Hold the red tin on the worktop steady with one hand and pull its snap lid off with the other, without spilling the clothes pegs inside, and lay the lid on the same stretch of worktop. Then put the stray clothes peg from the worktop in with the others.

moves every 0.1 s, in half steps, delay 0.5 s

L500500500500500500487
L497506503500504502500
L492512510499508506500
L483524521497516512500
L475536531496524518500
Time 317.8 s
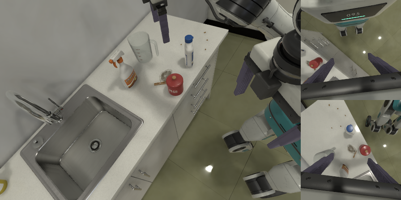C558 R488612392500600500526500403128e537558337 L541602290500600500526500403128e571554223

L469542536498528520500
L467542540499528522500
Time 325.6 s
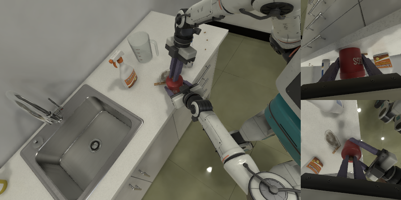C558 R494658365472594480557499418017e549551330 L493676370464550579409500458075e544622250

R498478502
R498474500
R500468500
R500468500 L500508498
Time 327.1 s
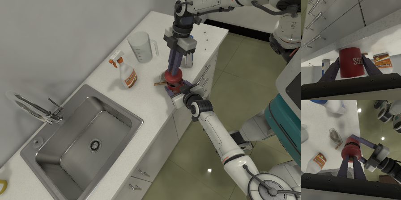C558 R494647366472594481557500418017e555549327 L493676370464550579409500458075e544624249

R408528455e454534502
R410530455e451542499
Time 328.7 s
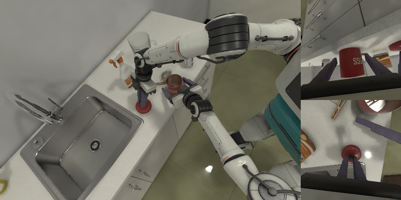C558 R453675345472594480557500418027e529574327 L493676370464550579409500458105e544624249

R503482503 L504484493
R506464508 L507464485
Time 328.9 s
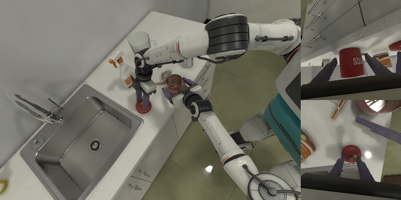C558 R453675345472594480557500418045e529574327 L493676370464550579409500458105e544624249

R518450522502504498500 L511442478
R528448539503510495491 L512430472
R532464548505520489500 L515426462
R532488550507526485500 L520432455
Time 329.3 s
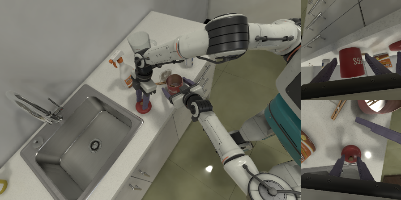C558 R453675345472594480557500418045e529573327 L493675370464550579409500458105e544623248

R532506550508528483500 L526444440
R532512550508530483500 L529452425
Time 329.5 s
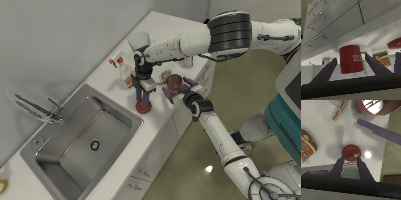C558 R454670347472594481557500418045e531570327 L494670368464550579409500458105e543620245

R532512548508530483500 L532460419
R532512548506528483500e486514507 L532466423
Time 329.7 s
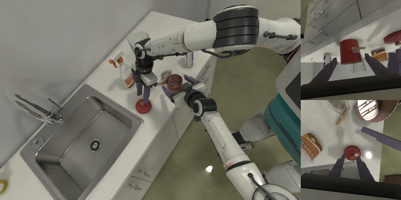C558 R458664352473595483552500415045e533568326 L495662364463550578409499458105e543615239

R532512548504528482500e482512515 L523476442
R533514546504528482500e480518514 L515486460
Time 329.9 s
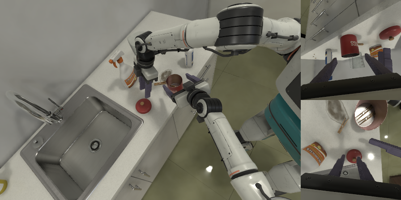C558 R461664357478597489543499410036e533569325 L498655359463550579409499458105e543611232

R529524543503526484500e480522516 L508494481
R526536539501522486500
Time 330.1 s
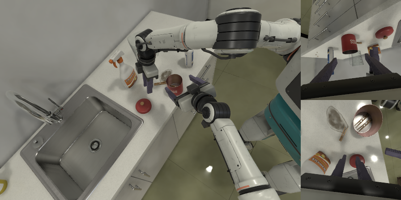C558 R465665363483598494532500405036e532571325 L501650350463550578409499458105e545608222

R515538526
R506534510500504498500
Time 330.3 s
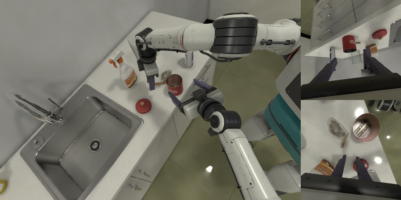C558 R468666368489599497522500402036e530572327 L504646342463550579409499458105e547606215

R502520500 L500500498
hold
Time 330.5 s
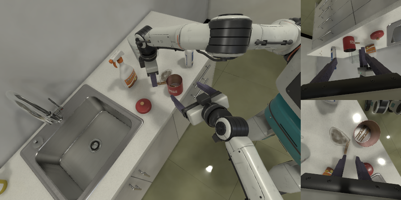C558 R472668373495600499511500401036e528575328 L506645338463550579409500458105e548605213

hold
R500500500
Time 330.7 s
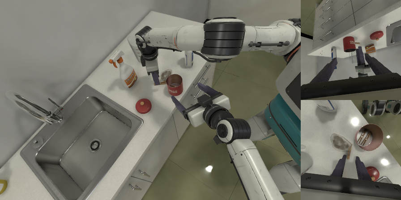C558 R474672377500600500504500400036e525577330 L506645338464550579409500458105e548605213

R500502500
R502512500
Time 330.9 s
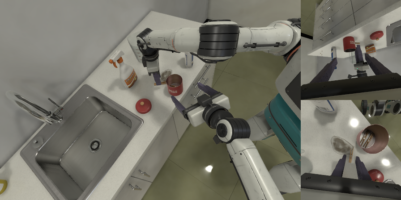C558 R475676377500600500503500400036e525579330 L506645338464550579409500458105e548605213

R502522500
R502526502
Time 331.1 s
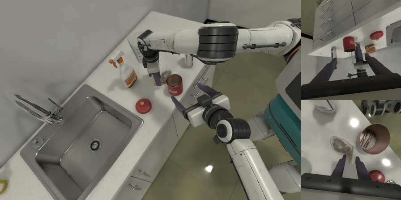C558 R475676377500600500503500400036e525579330 L506645338464550579409500458105e548605213

R500522502
R500512500
R500504498
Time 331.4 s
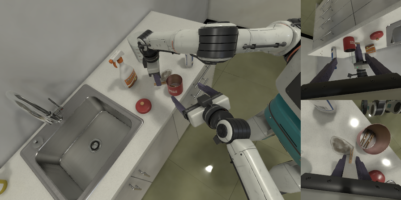C558 R475676377500600500503500400036e524579330 L506645338464550579409500458105e548605212

hold
R500500500500498500464
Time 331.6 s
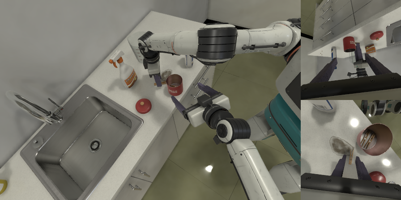C558 R475679378500600500503500400036e524580330 L506645338464550579409500458105e548605212

hold
R500500500500500500500
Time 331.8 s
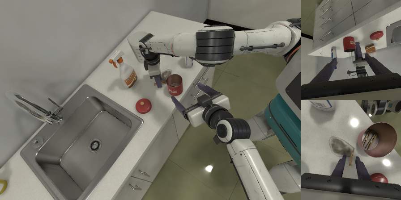C558 R475681378500600500503500400036e523581331 L506645338464550579409500458105e548605212

hold
hold
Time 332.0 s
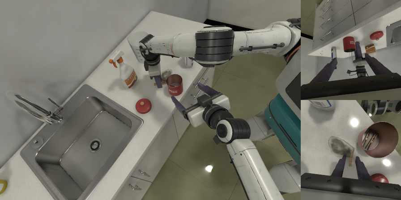C558 R475681378500600500503500400036e523581330 L506645338464550579409500458105e548605212

hold
hold
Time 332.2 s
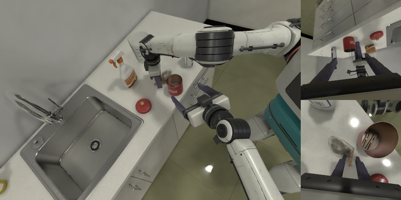C558 R475681378500600500504500400036e523581331 L506645338464550579409500458105e548605212

hold
Re500492508
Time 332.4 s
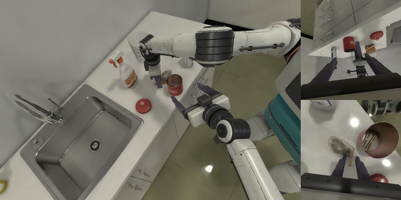C558 R475681378500600500504500400014e523581330 L506645338464550579409500458105e548605212

Re502480517
Re503476521
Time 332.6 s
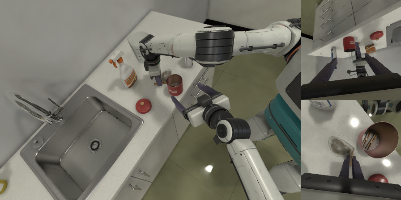C558 R475681378500600500503500400010e523581330 L506645338464550579409500458105e548605212

R500492500
R500476500
R500450500
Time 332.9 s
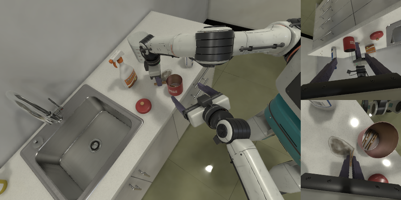C558 R475681378500600500504500400010e523581331 L506645338464550579409500458105e548605212

R500428500
R500412500
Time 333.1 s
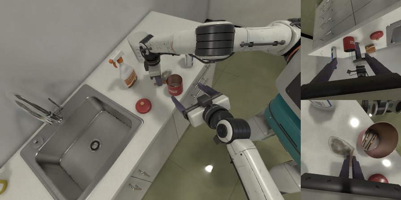C558 R475681378500600500504500400010e524578333 L506645338464550579409500458105e548605212

R500406500
R503406497e527462498
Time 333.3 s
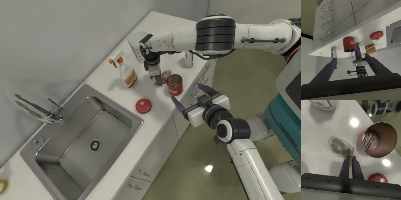C558 R475679378500600500504500400010e524576333 L506645338464550579409500458105e548605212

R512408492e532460495
R533432481e540466478
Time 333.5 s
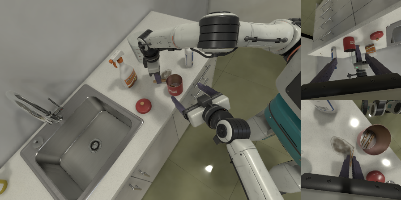C558 R475671378500600500503500400010e527573332 L506645338464550579409500458105e548605212

R559474466e553464465
R571514458e559458474 L500500500
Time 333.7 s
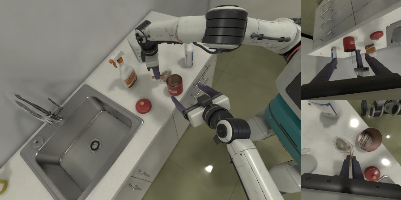C558 R475661378500600500504500400010e529570332 L506645338464550579409500458105e548605212

R568538462e553456493
R552544471e536468502
